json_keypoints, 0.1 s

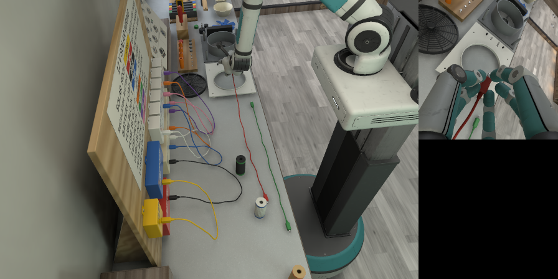R 411 -380 219, 4 -78 -62, -96 14 -24, 22, tips 0 -19 146, 18 -6 146, 11 15 147, -10 17 147, -19 -8 147. Base. Camera 561 767 1059, -1 -65 -76, -100 8 -5
{"arm": {"points": [405.7, -285.7, 292.8, 430.9, -382.8, 223.7, 390.4, -376.9, 213.5], "thumb": [0.0, -18.7, 146.3], "index": [17.8, -5.7, 146.4], "middle": [11.0, 15.3, 146.7], "ring": [-10.5, 16.6, 146.9], "little": [-18.6, -7.6, 147.2]}, "base": [0.0, 0.0, 0.000]}

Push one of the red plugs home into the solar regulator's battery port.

{"arm": {"points": [413.0, -305.7, 324.7, 436.9, -402.9, 255.6, 398.7, -397.3, 246.0], "thumb": [0.0, -18.8, 146.3], "index": [18.1, -6.4, 146.6], "middle": [11.1, 15.4, 146.7], "ring": [-12.1, 8.8, 144.3], "little": [-15.5, 0.4, 144.1]}, "base": [0.2, 0.0, 0.000]}
